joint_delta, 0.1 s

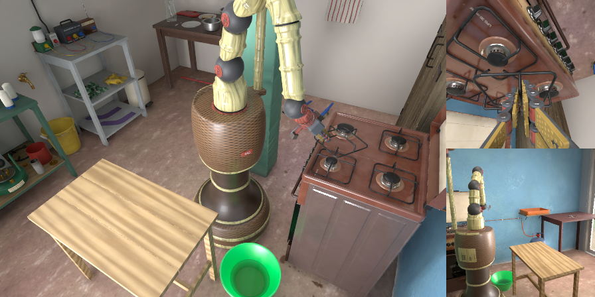R joints -10 14 24 125 -96 -41 25, 423 256 912, 3 67 -74, -100 6 1, 5. Torso joints 206. Base. Camera 1055 -500 1658, -69 30 -66, 44 90 -4

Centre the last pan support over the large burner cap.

R447528481471444477518495 B500500500
